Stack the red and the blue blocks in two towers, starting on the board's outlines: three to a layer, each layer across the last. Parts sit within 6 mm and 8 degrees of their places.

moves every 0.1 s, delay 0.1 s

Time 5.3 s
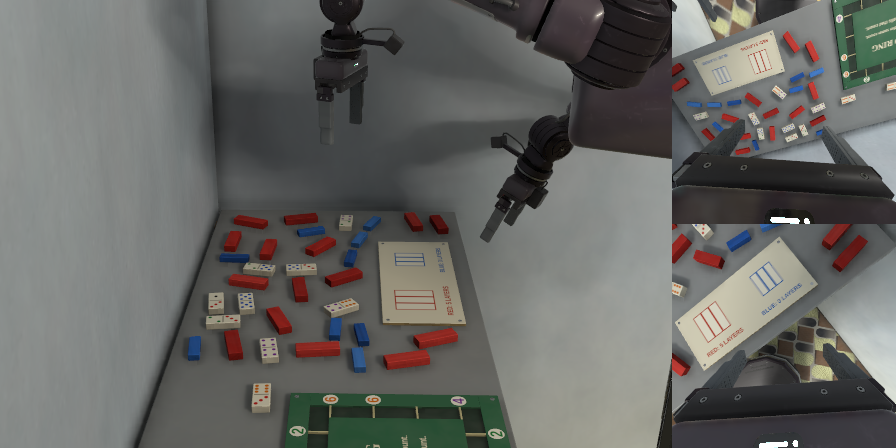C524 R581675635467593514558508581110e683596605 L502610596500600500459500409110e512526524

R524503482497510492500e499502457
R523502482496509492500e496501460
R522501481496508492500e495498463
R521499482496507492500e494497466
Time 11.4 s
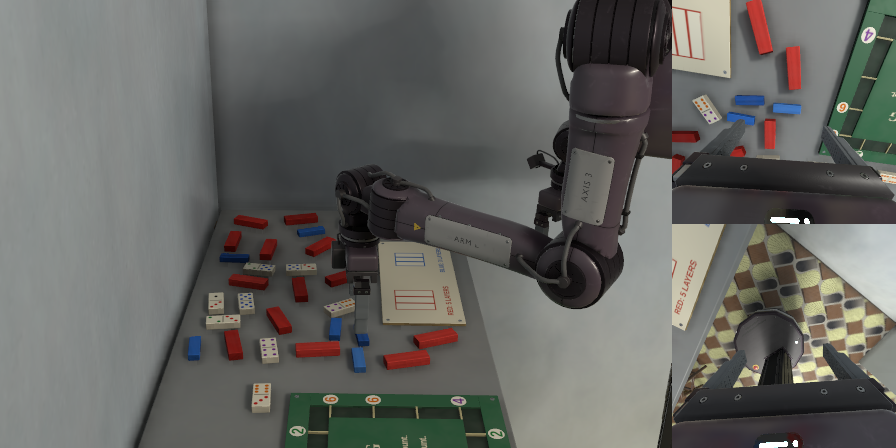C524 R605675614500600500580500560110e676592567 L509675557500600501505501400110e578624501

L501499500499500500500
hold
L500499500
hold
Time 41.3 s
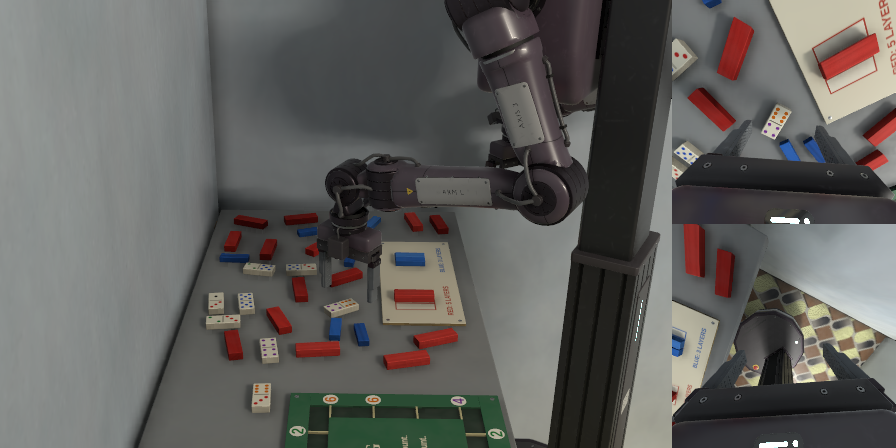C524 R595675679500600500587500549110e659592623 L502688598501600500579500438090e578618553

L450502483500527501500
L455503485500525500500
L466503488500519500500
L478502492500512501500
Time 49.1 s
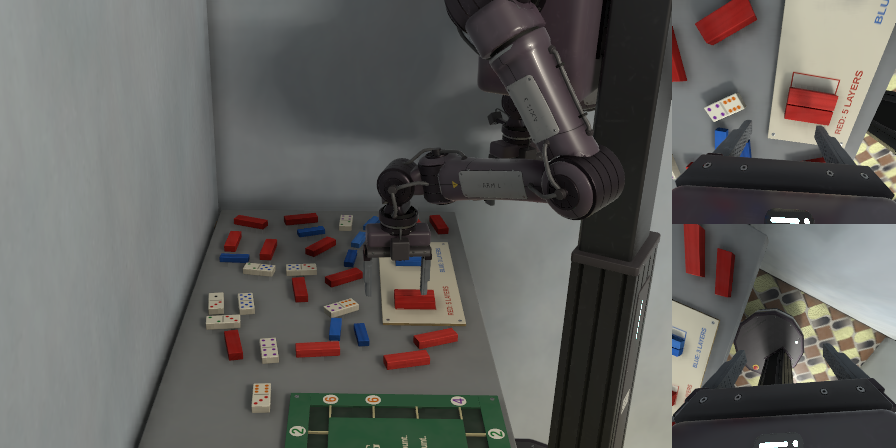C524 R595675679500600500587500549110e659592623 L521687595500600500600500509090e589611545

L450494469500487500500
L452494468500486500500
L455494467499486500500
L458494467499487501500
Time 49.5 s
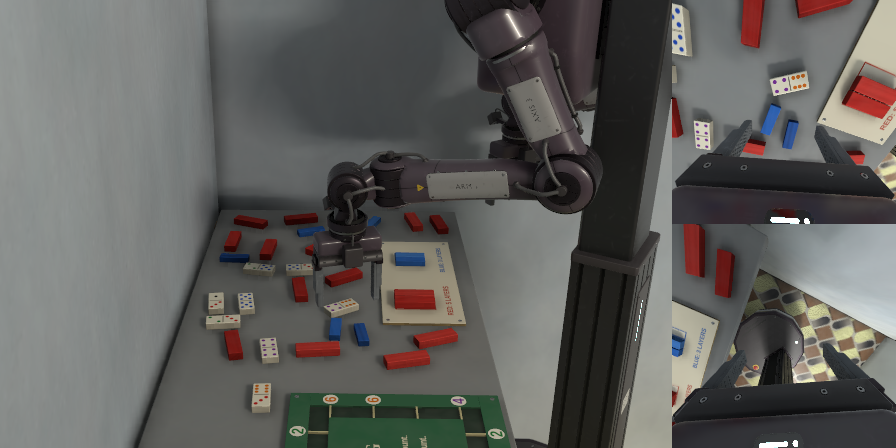C524 R595675679500600500587500549110e659592623 L502684583501600501596499527090e586616558

L461495467499487501500
L464495467500487500500
L467497466500487500500
L471499467499487501500
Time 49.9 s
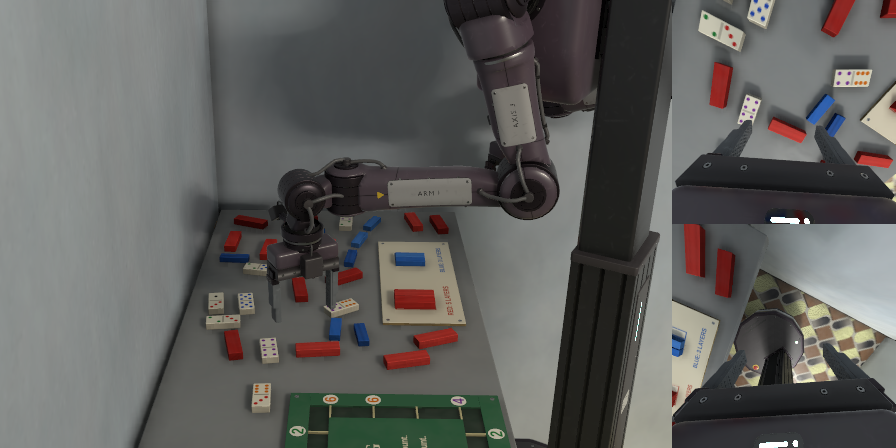C524 R594675679500600500587500549110e659592623 L482682567501600501588499548090e568622566

L477500471499489501500
L483500476500491500500
L490500485500494500500
L496499493499497501500
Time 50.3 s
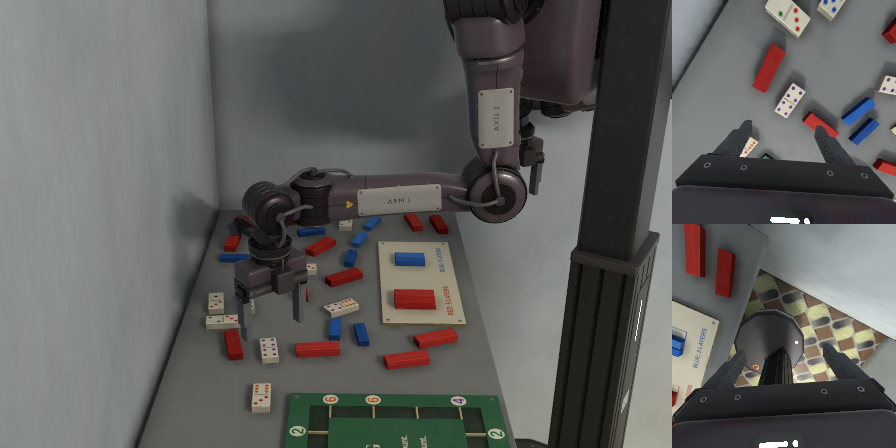C524 R594675679500600500587500549110e659592623 L473682556501600501580499561090e560623567

hold
hold
hold
L501500500
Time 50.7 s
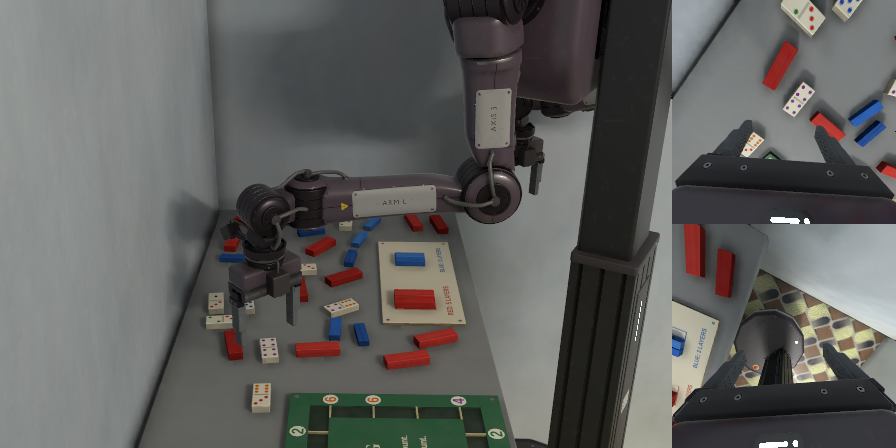C524 R594675679500600500587500549110e659592623 L471682554500600500578500563090e559623567

R500500500500500500465
R498500501500499500500
R494499502500498500500
R482499504500496500500
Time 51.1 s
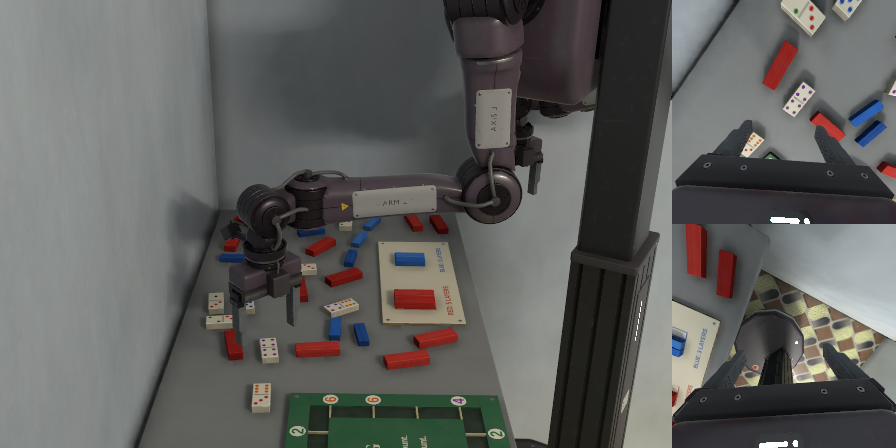C524 R593675680500600500587500550110e659594625 L471682554500600500578500563090e559623567

R469499507500493500500
R458499509500489500500
R449500511500487501500
R446504512500487500500
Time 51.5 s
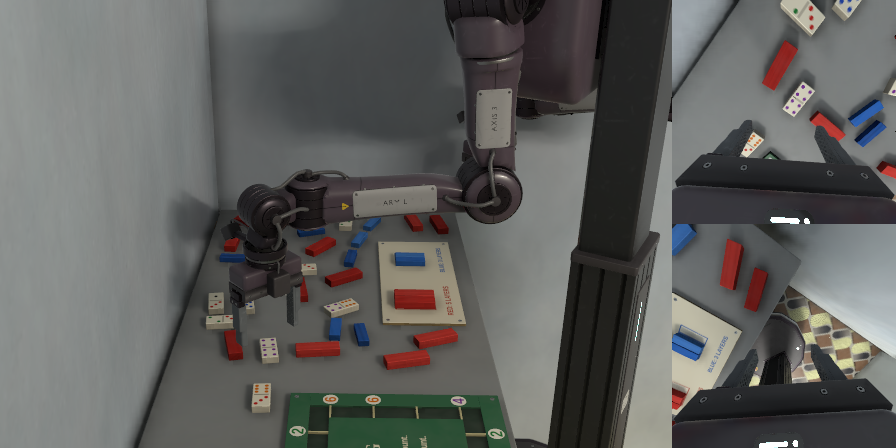C524 R575675684500600500578500562075e652608639 L471682555500600500578500563090e559623567

R446508511500487500500
R447512511500487501500
R447515511500487501500
R446517511500487500500
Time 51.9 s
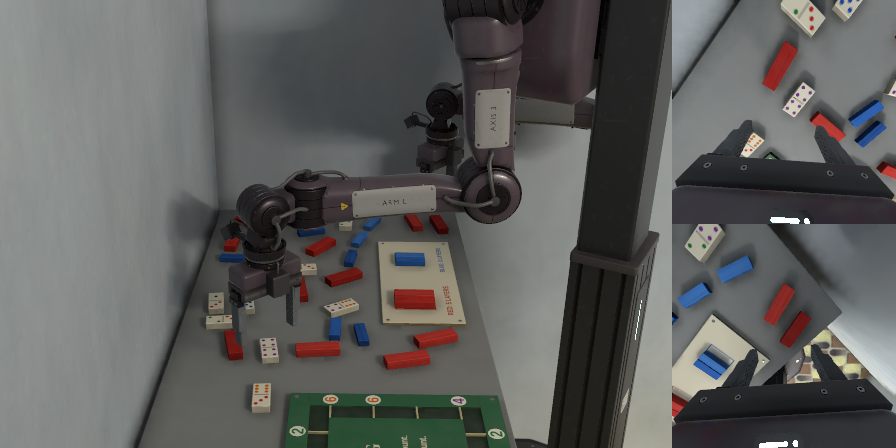C524 R550680689500600500564500577075e632620653 L471682555500600500578500563090e559623567

R446518511500487501500
R449517511500488501500
R454515510500489501500
R466511507500492501500
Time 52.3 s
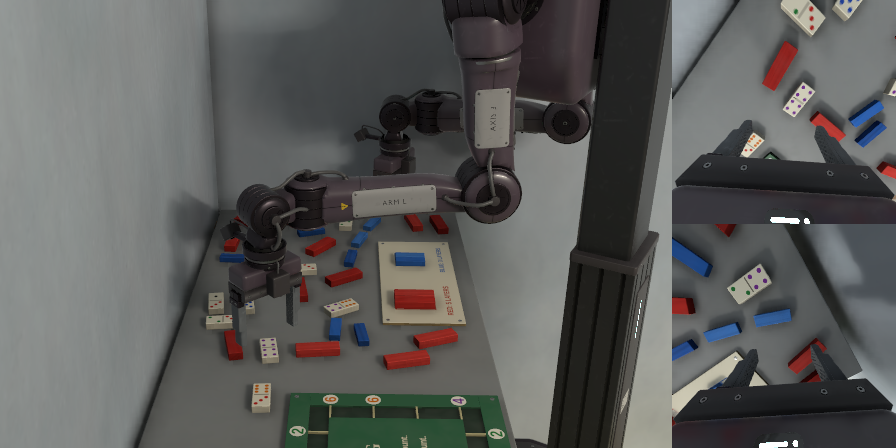C524 R529687694501600500550499587075e616624662 L471682555500600500578500563090e559623567

R479507504500495501500
R490503502500497501500
R497501501
hold
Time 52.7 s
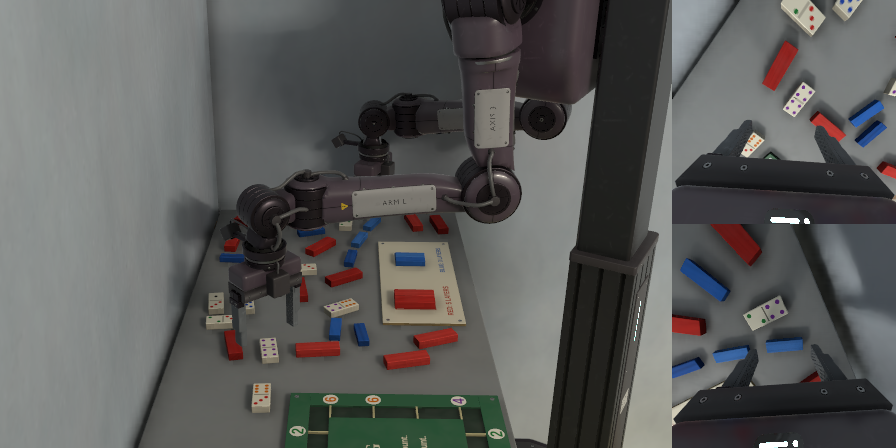C524 R521690696500600500543500590075e605623668 L471682554500600500578500563090e560623567

R501499500
hold
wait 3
R502499501
hold
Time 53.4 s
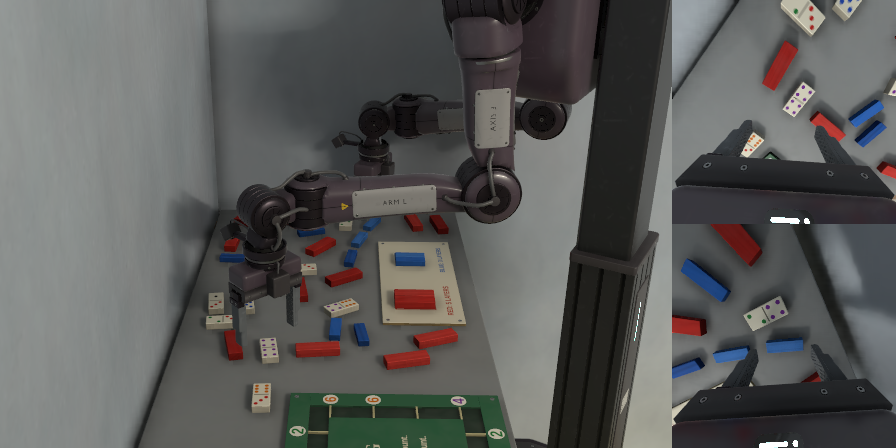C524 R521690696500600500544500590075e606623668 L471682554500600500578500563090e560623567

hold
hold
R501503501
R501507501
R501510501 L501499500
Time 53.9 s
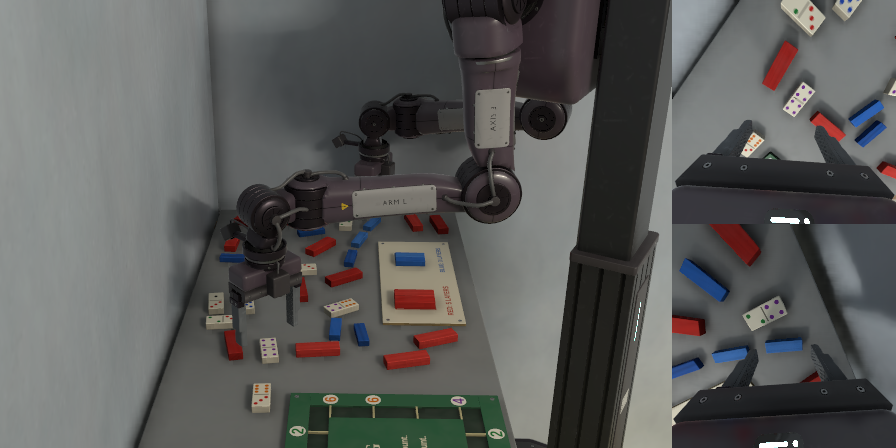C524 R521691696500600500544500590075e606623668 L471682554500600500578500563090e560623567

R501511500
R501510500
R501508500500499500483
R501505500
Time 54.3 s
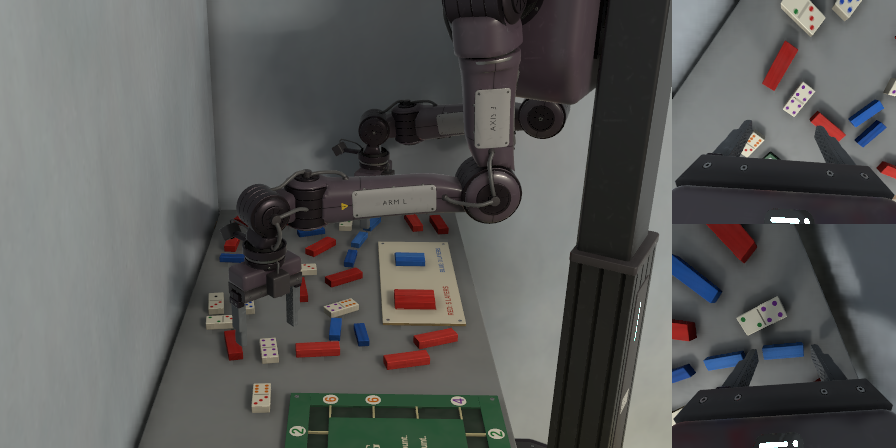C524 R521696697500600500543500590075e605623669 L471682554500600500578500563090e560623567

R501502499500500500460
R501500499500500500460
R501499500500500500460
R501499500500500500460
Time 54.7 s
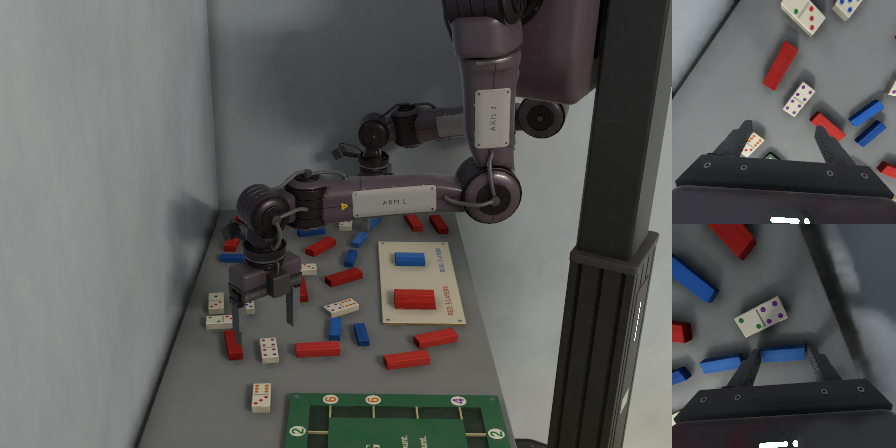C524 R521697696500600500543500590060e605623670 L471682554500600500578500563090e560623567

R501499500500500500490
R501496500500500501490
R501491500500500501490
R502485499500501500500
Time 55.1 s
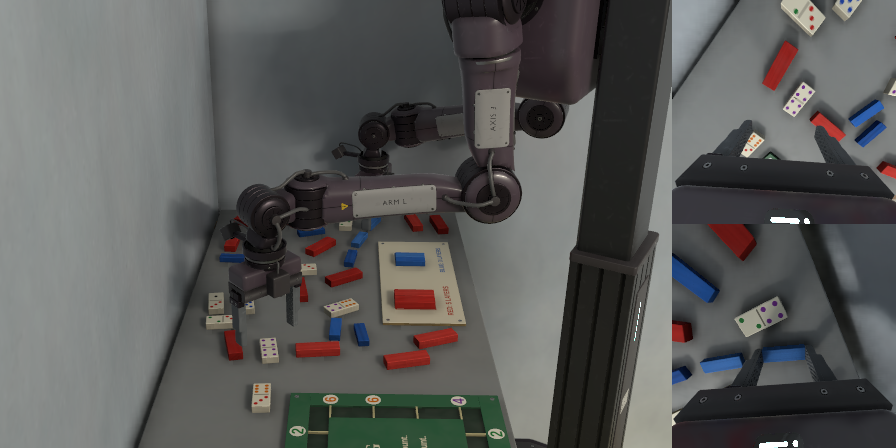C524 R521696697500600500543500590059e605623669 L471682554500600500578500563090e560623567

R502481497500503500500
R505485490499509500500
R510492481499515500500
R515497472500523500500
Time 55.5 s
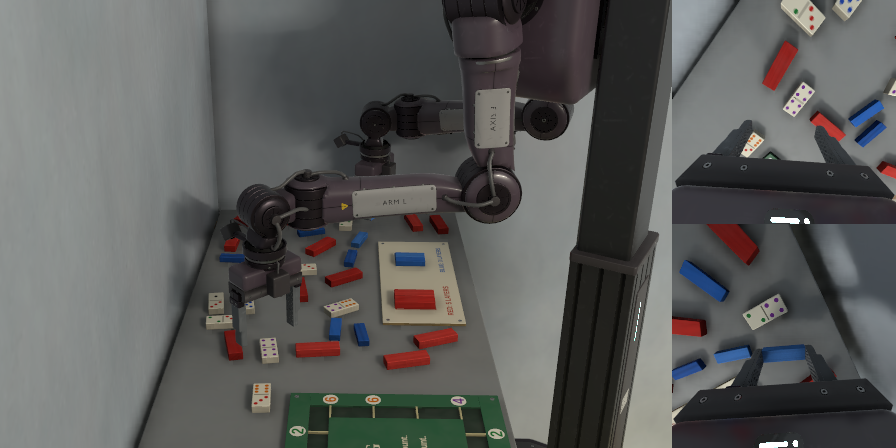C524 R522690693500600500552501585059e609623665 L471682554500600500578500563090e560623567

R518499464501530499500
R519500460500534500500
R519501460500535500500
R520502460500534500500
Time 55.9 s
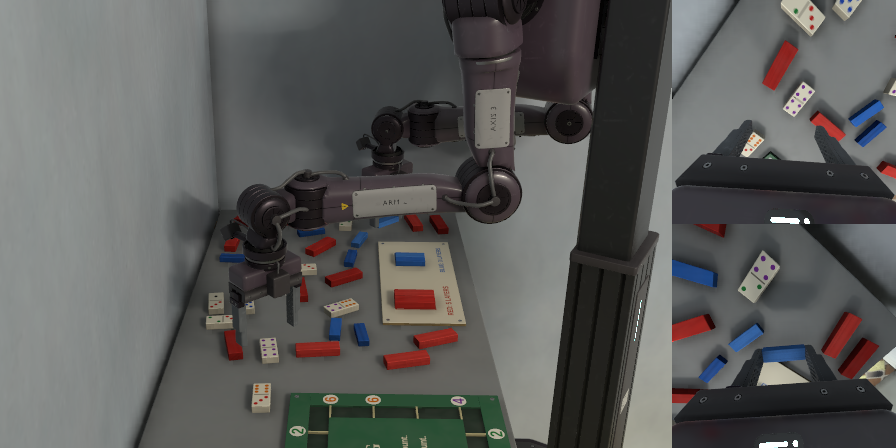C524 R530689677500600500585500552059e620623662 L471682554500600500578500563090e560623567

R519502461500533500500
R516502466500529500500
R513501472499524500500
R509501483499515500500
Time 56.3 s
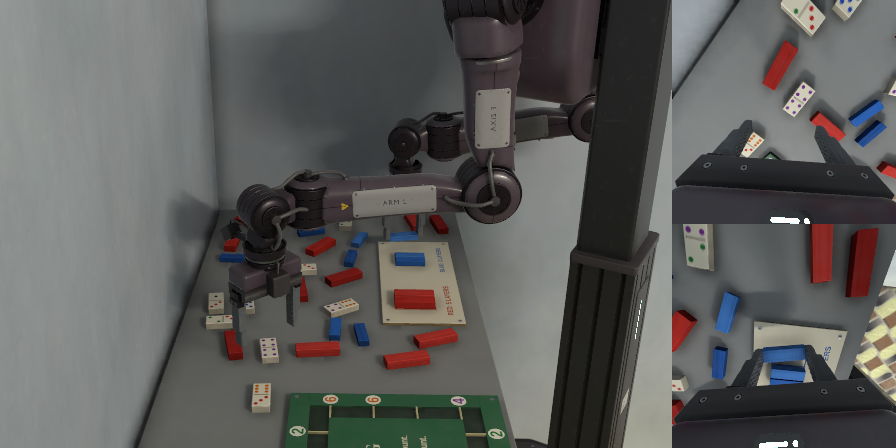C524 R537690660500600501600500508059e626622662 L471682554500600500578500563090e559623567

R505500492500507500500
hold
hold
hold
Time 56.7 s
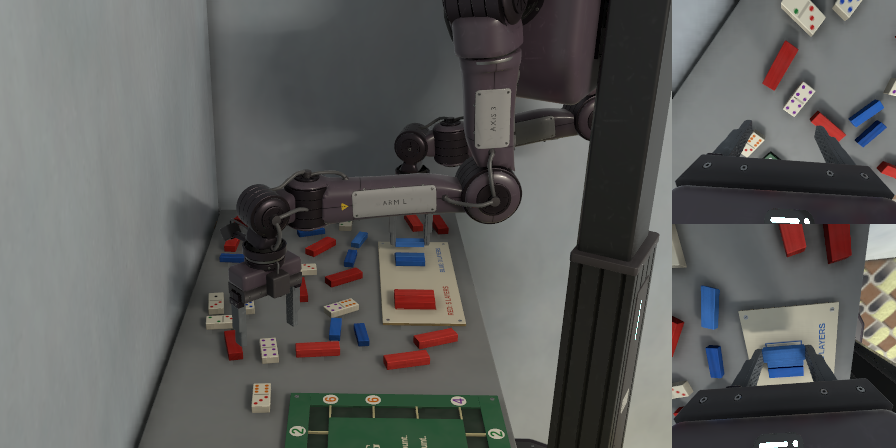C524 R538690657500600500600500497059e626622662 L471682554500600500578500563090e559623567

hold
R501502500
R501505499
R501508499
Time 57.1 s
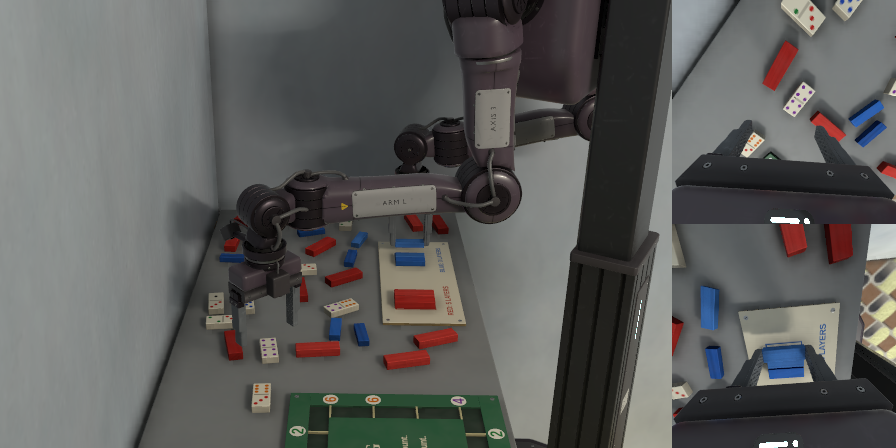C524 R538691657500600500600500497059e626622662 L471682554500600500578500563090e559623567

R501509499
R501508499
R501506499
R501504499
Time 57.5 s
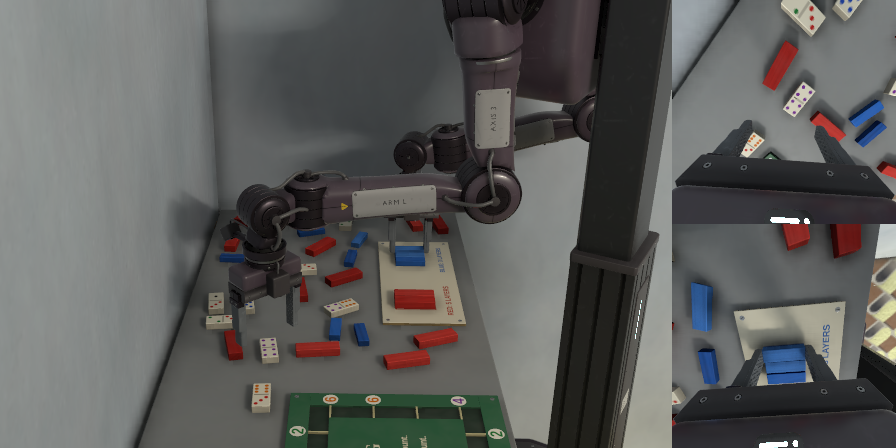C524 R538695656500600500600500497059e626622660 L471682554500600500578500563090e559623567

R501501499500500501516
hold
R501500500
hold
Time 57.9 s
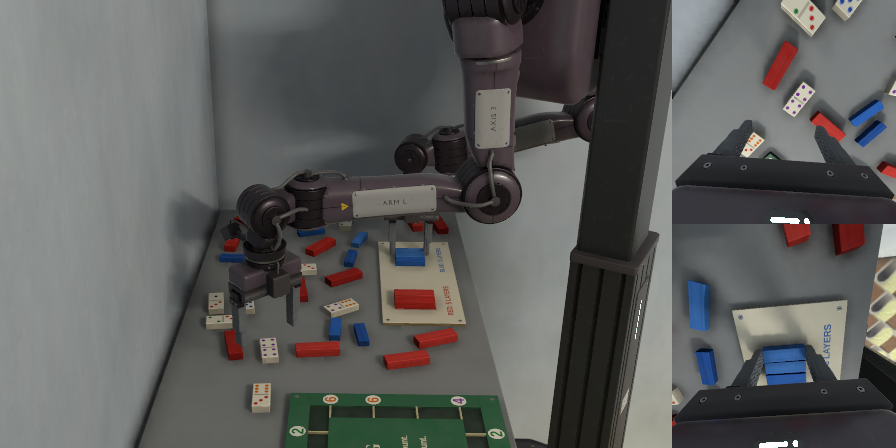C524 R538696656500600500600500497066e626622659 L471682554500600500578500563090e559623567

hold
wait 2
R501497500
R501493501
R499489503500496500500
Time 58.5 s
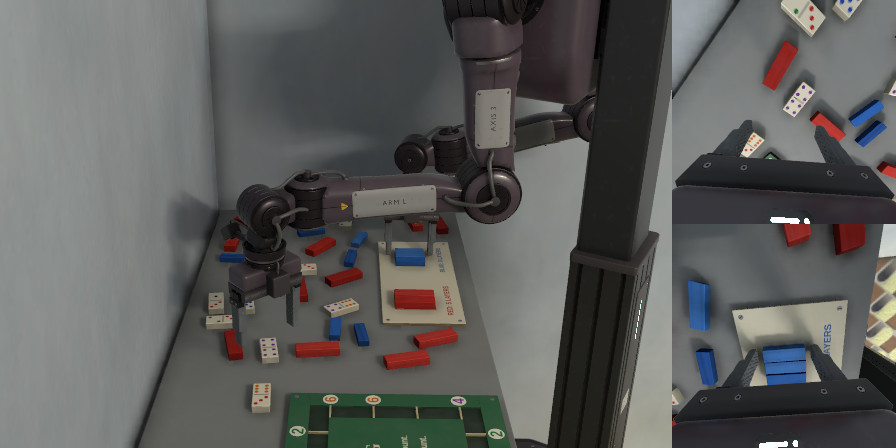C524 R538695656500600500600500497075e626622660 L471682554500600500578500563090e559623567

R495487505500491500500
R489490509500483500500
R482494514500474500500
R478497517500468500500
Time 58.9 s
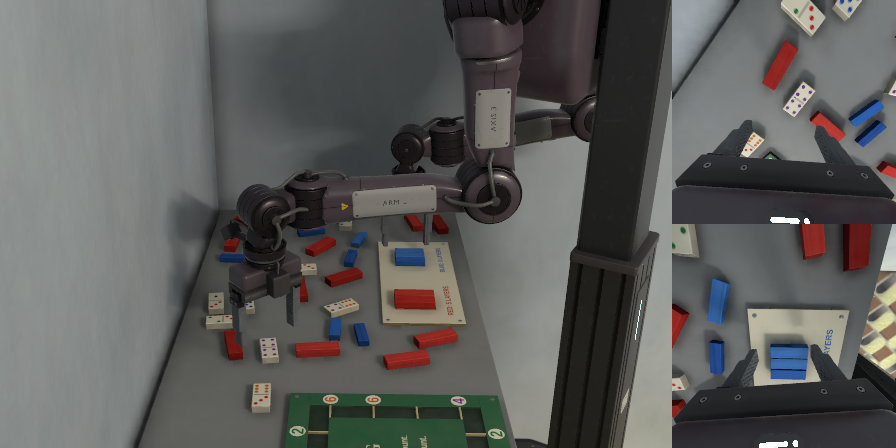C524 R534691659500600500598500518075e622623662 L471682554500600500578500563090e559623567

R476498519500464500500
R475498519500463500500
R475499519500463500500
R476500518500464500500
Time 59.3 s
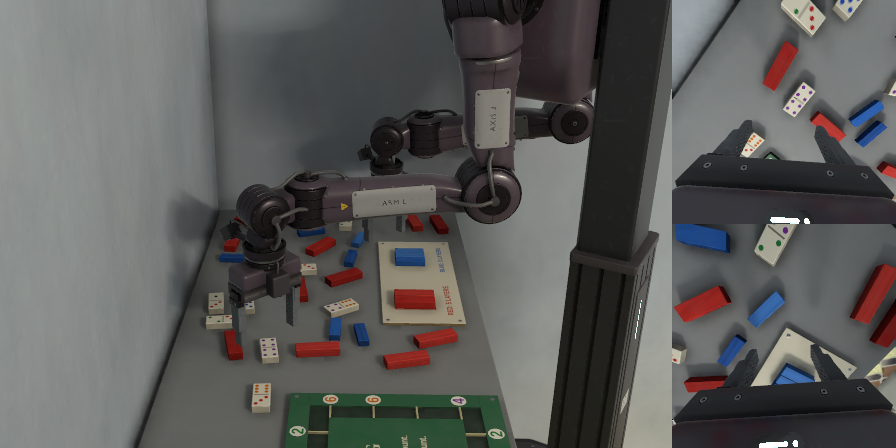C524 R523690668500600500574500567075e611624663 L471682554500600500578500563090e559623567

R478500517500468500500
R484500513500476500500
R490499508499484501500
R496499504499492501500
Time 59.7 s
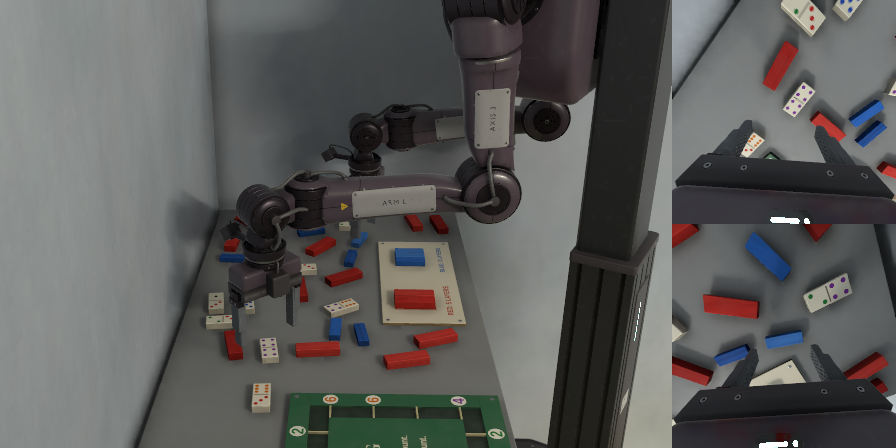C524 R514690674500600500539500592075e603623665 L471682554500600500578500563090e560623567

R500500501
R501500501501500500500
hold
hold
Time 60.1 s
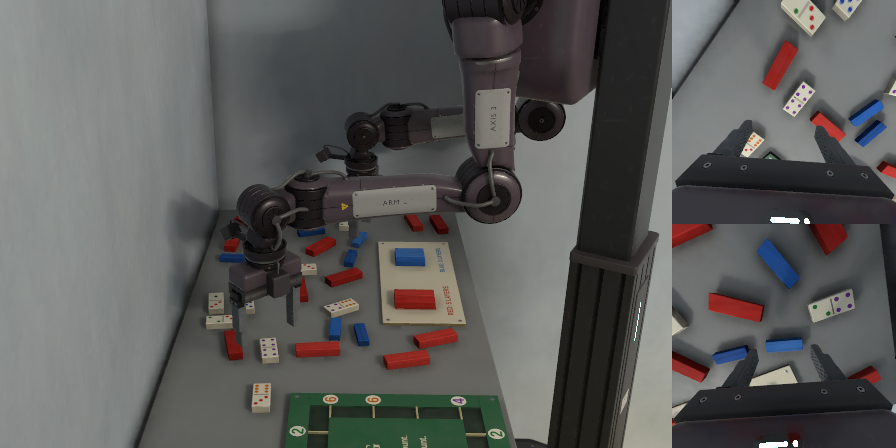C524 R513690675500600500534500594075e602623666 L471682554500600500578500563090e560623567

R501499500
hold
R501503500
R501507500
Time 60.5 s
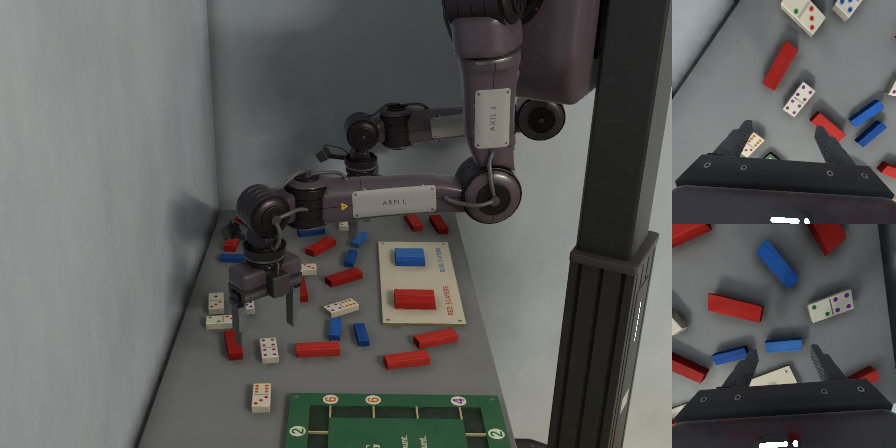C524 R513690675500600500535500594075e602623666 L471682554500600500578500563090e560623567

R501510501
R502511501
R501510500
R501508500499499501483
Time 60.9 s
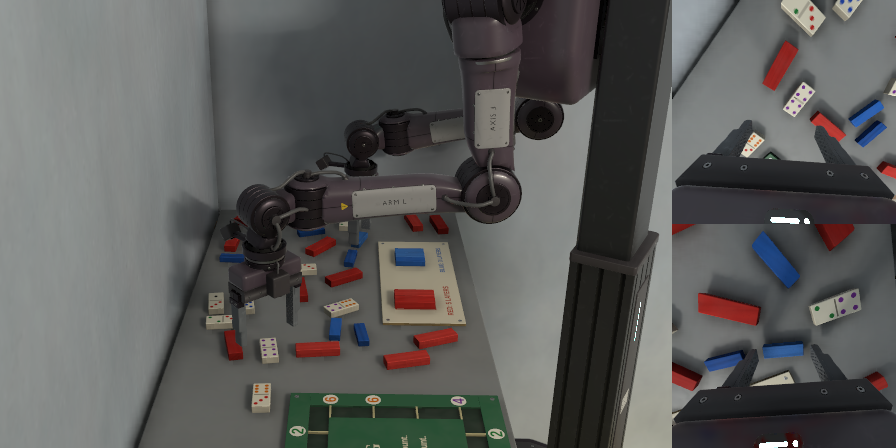C524 R513696675500600500535500594075e601623667 L471682554500600500578500563090e560623567

R501504500
R502502499500500500460
R501500500500500500460
R501499501500500500460
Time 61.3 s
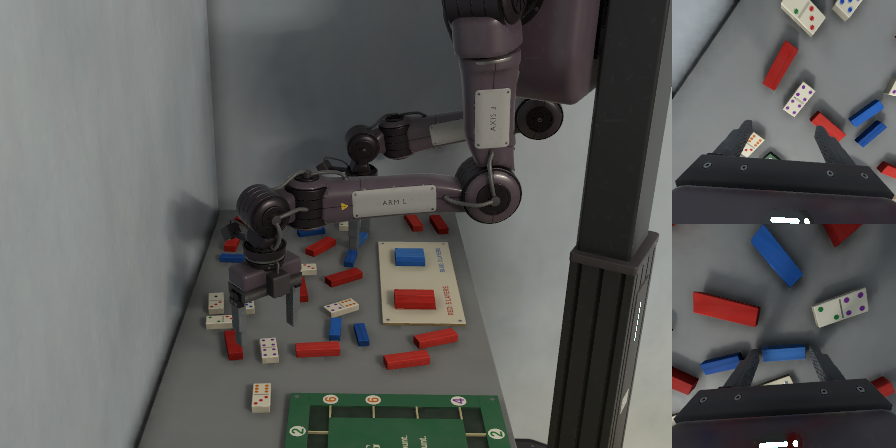C524 R513697675500600500534500594060e601623667 L471682554500600500578500563090e560623567

R501499500500500500460
R501499500500500500490
R501496500500500500490
R501491500500500500490
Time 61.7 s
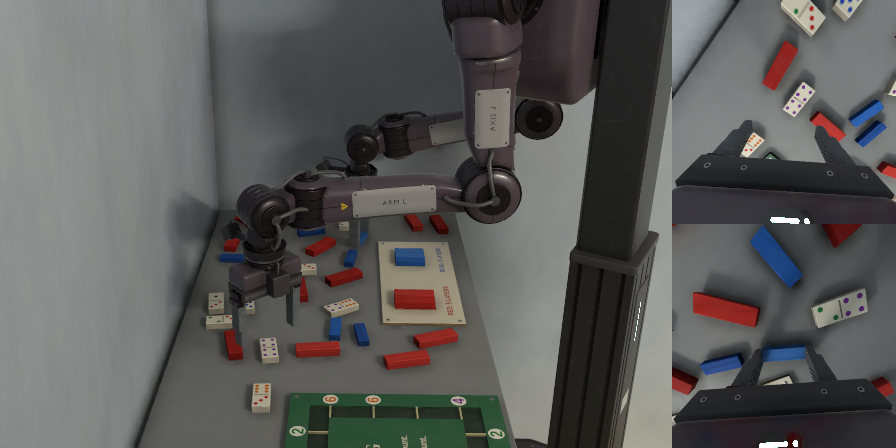C524 R513697675500600500534500594059e601623667 L471682554500600500578500563090e560623567

R503484499
R505480496500499500500
R513484488500495500500
R524492478500491500500
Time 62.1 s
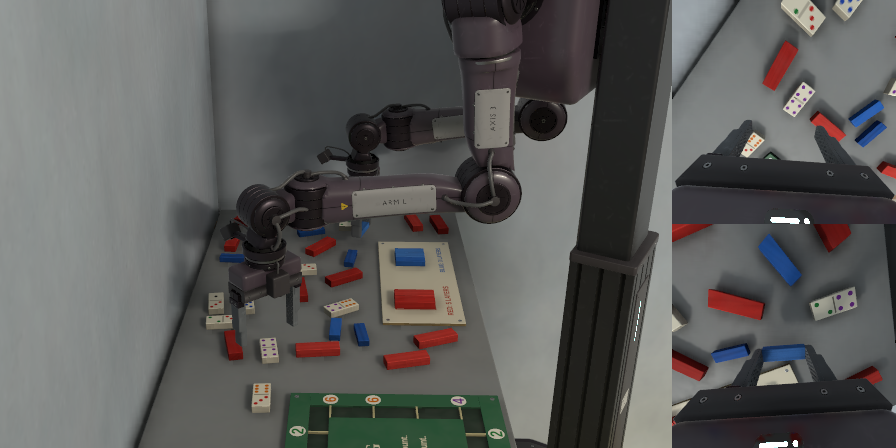C524 R516690672500600500531500595059e605623665 L471682554500600500578500563090e560623567

R536497468500488500500
R543499462500486500500
R541500463500486500500
R534501469500488500500
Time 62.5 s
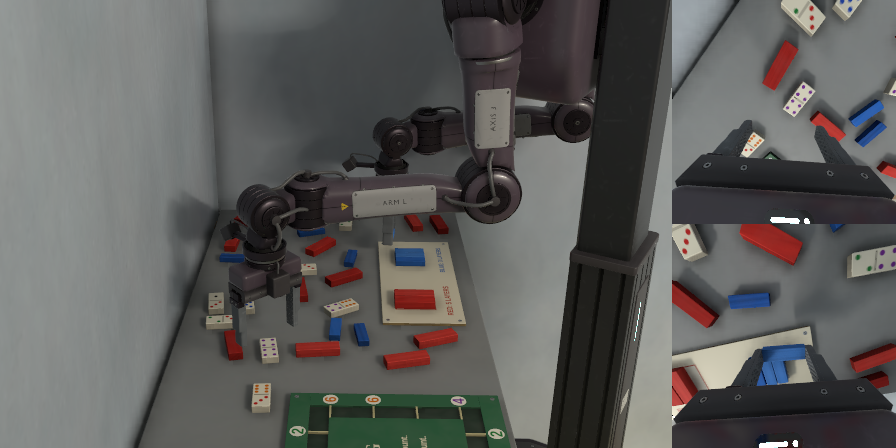C524 R532689656500600500511500599059e621623665 L472682554500600500578500563090e560623567

R521501480499492500500
R510501490499496500500
R504500496
hold
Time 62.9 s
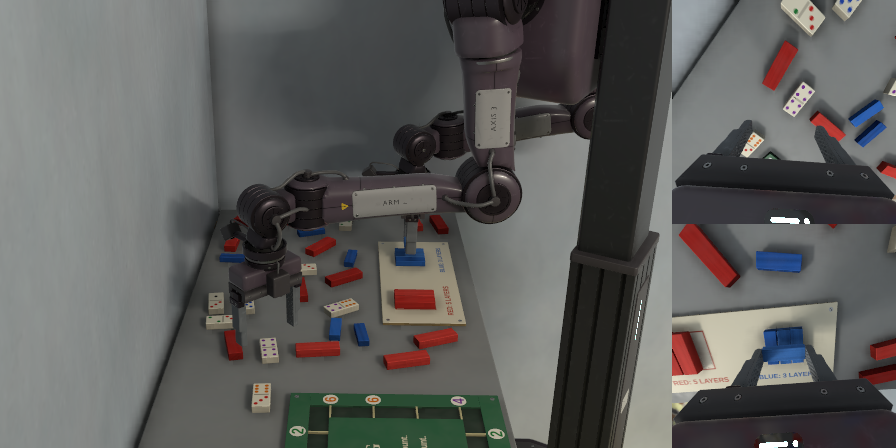C524 R538689650500600500503500600059e626622666 L471682554500600500578500563090e559623567

hold
R502503501
R502506501
R501507501
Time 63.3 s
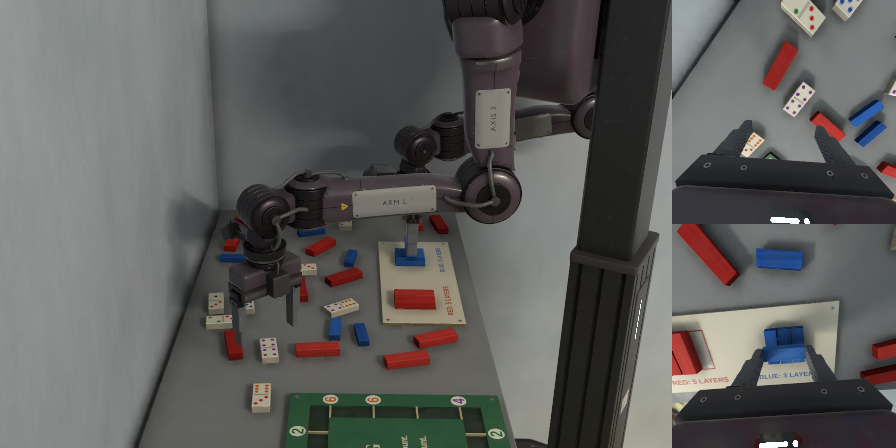C524 R538690650500600499503501600059e626622666 L471682554500600500578500563090e559623567

R501506501
R501504500
R501502500500500500516
R501501500
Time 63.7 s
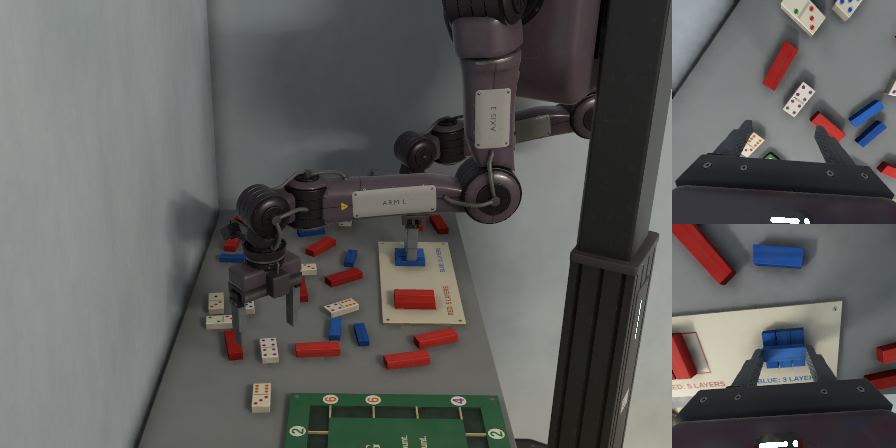C524 R538693651500600500503500600059e626622667 L471682554500600500578500563090e559623567

hold
hold
hold
R501499500
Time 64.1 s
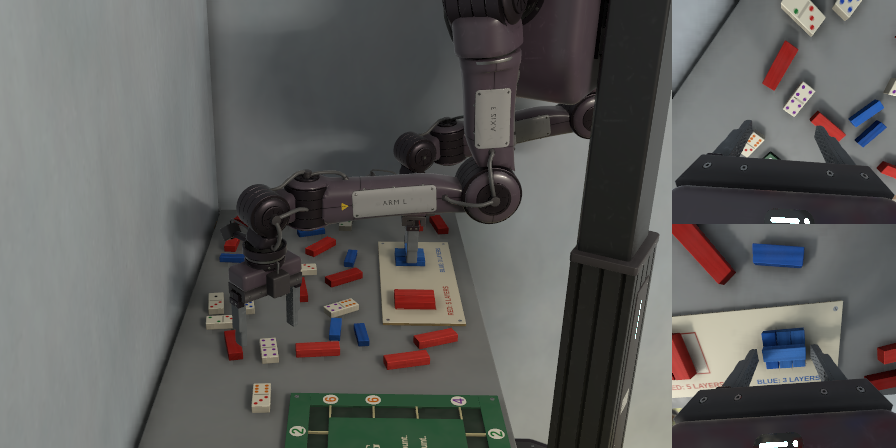C524 R538693651500600500503500600075e626622667 L471682554500600500578500563090e559623567

hold
R501496500
R501493501
R502488507500499500500
R503485515500498500515
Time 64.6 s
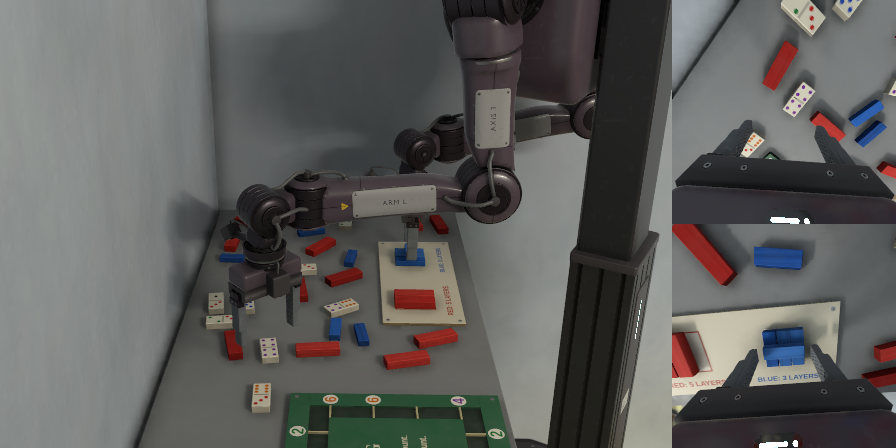C524 R538691651500600500503500600075e626622666 L471682554500600500578500563090e559623567

R505488530500496500500
R507494545501494500500
R507499556500493500500
R508502562500493500500
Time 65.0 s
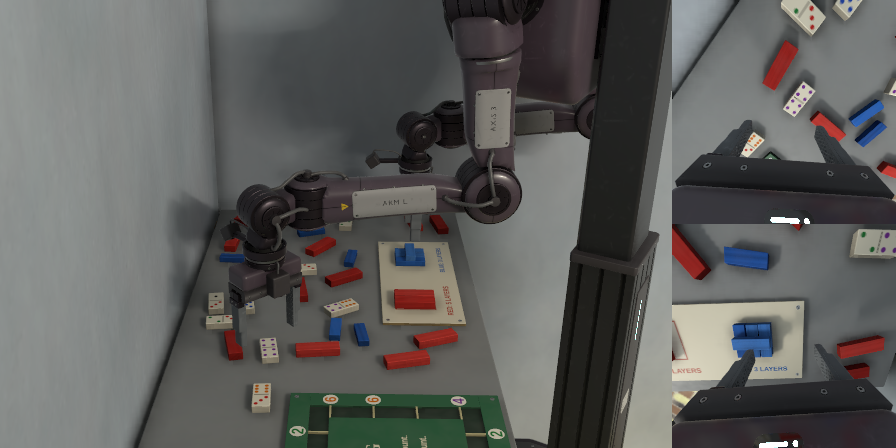C524 R540686667500600500495500600090e629622663 L471682554500600500578500563090e559623567

R508505561500493500500
R507506556501493500500e484503504
R506506542501495500500
R505505528500497500500
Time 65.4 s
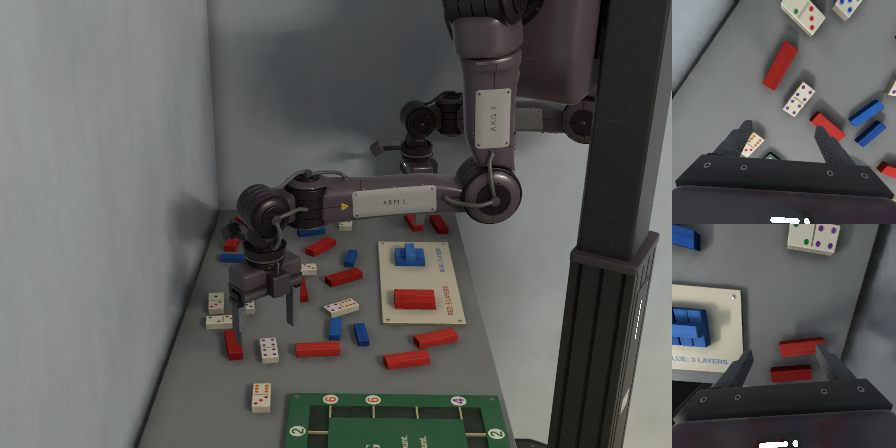C524 R544689692500600500485500599090e625623660 L471682554500600500578500563090e559623567

R503503514500498500500
hold
hold
R501500500
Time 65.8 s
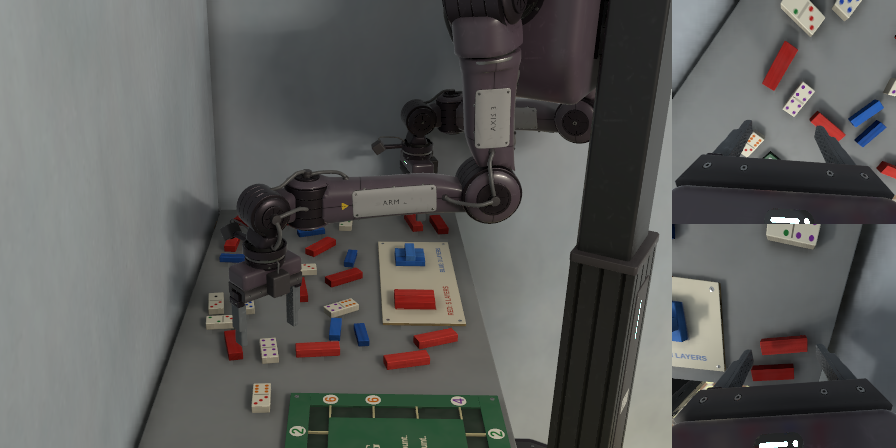C524 R545690698500600499482501598090e623623661 L471682554500600500578500563090e559623567

hold
hold
R501503500
R501506500
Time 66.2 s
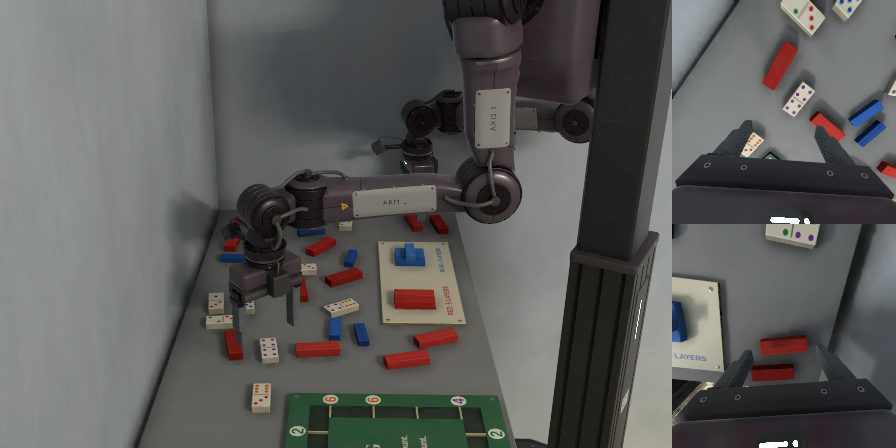C524 R545691698500600500482500598090e623623662 L471682555500600500578500563090e559623567

R501509500
R501512500
R501511500
R500508500500500500483
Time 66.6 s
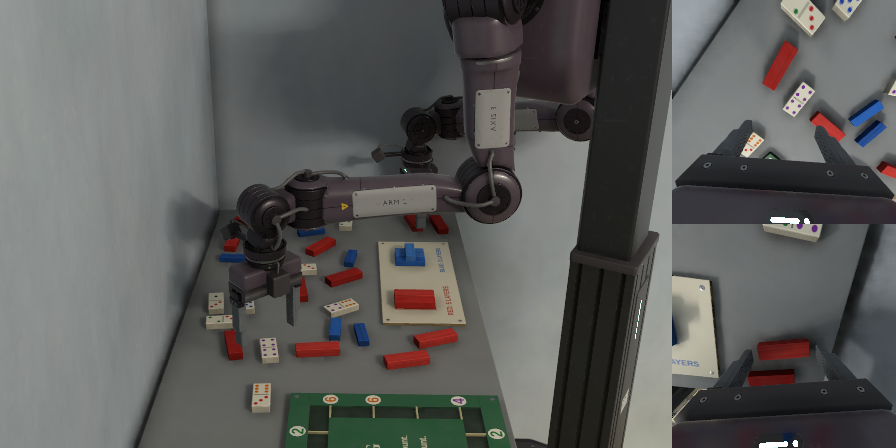C524 R545695698500600500482500598090e624623665 L471682554500600500578500563090e559623567

R501505500
R501502499500500501460
R501500499500500501460
R501499500501500500460
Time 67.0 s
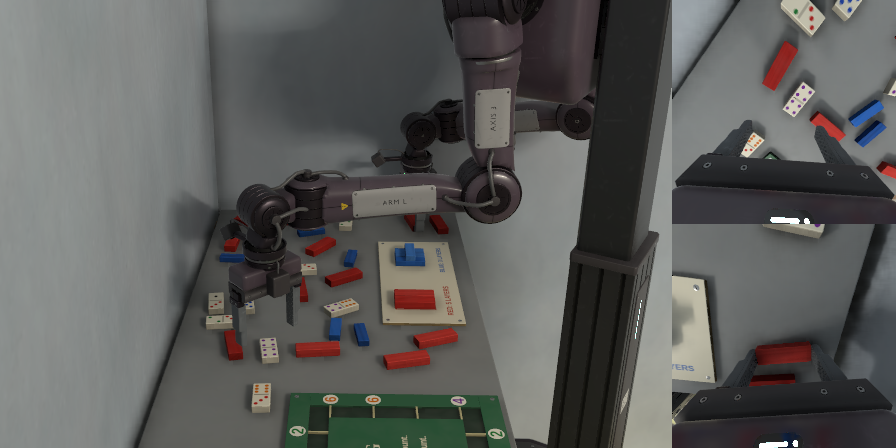C524 R545697698500600500482500598074e624623666 L471682555500600500578500563090e559623567

R501499500500500500490
R500498500500500500490
R500494500500500500490
R501488499500499500500
